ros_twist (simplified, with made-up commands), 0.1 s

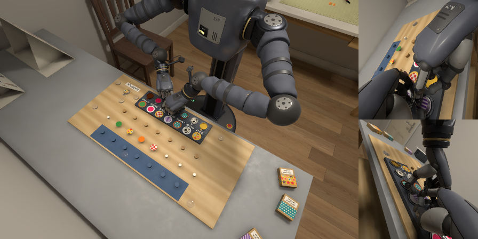R 379 -6 843, 21 27 -94, 56 76 34, 0, tips 33 78 94, 29 110 122, 5 41 64, -10 37 58, -22 37 55. L 411 52 848, 0 0 -100, -80 61 0, 18, tips 17 -23 108, 17 -69 108, 6 -44 70, -10 -40 63, -22 -40 56. Base. Camera 785 420 1582, -41 -36 -84, -67 74 1

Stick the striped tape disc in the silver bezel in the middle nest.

right_twist: {linear: {x: -0.001, y: 0.000, z: -0.017}, angular: {x: 0.00, y: 0.00, z: 0.00}}
right_gripper: {position: 0.000}
right_thumb: {thumb_x: 0.000, thumb_y: 0.000, thumb_z: 0.000}
right_index: {index_x: 0.000, index_y: 0.000, index_z: 0.000}
right_middle: {middle_x: 0.000, middle_y: 0.000, middle_z: 0.000}
right_ring: {ring_x: 0.000, ring_y: 0.000, ring_z: 0.000}
right_little: {little_x: 0.000, little_y: 0.000, little_z: 0.000}
left_twist: {linear: {x: 0.000, y: 0.000, z: 0.000}, angular: {x: 0.00, y: 0.00, z: 0.00}}
left_gripper: {position: 0.023}
left_thumb: {thumb_x: 0.000, thumb_y: 0.000, thumb_z: 0.000}
left_index: {index_x: 0.000, index_y: 0.000, index_z: 0.000}
left_middle: {middle_x: 0.000, middle_y: 0.000, middle_z: 0.000}
left_ring: {ring_x: 0.000, ring_y: 0.000, ring_z: 0.000}
left_little: {little_x: 0.000, little_y: 0.000, little_z: 0.000}
cmd_vel: {linear: {x: 0.000, y: 0.000}, angular: {z: 0.00}}
